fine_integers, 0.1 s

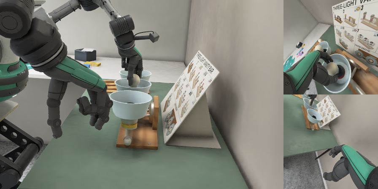R 424 -441 233, 1 -1 -100, 74 67 0, 62, tips 14 8 124, 23 85 125, 6 85 126, -10 40 66, -22 39 60. L 502 119 174, -1 0 -100, -28 -96 0, 46, tips 15 -16 125, 24 -77 125, 6 -77 125, -10 -40 66, -21 -39 59. Base. Camera 534 -945 457, 0 95 -30, 100 2 6
42371,-44070,23294,12693,28617,-119,6166,1442,837,12444,2340,8481,12535,602,8523,12578,-1006,4048,6581,-2157,3911,5966,50197,11886,17398,31082,-4374,-95,4631,1544,-1592,12458,2364,-7709,12518,579,-7737,12547,-990,-4000,6582,-2106,-3886,5945,0,0,0

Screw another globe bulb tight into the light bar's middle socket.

42403,-44103,23226,12698,28625,-115,6182,1452,848,12442,2338,8497,12535,598,8539,12581,-1021,4076,6520,-2062,3939,5989,50173,11896,17419,31070,-4462,-122,4368,1537,-1848,12458,2363,-7465,12518,628,-7489,12545,-993,-3999,6555,-2073,-3891,5957,1,-4,1
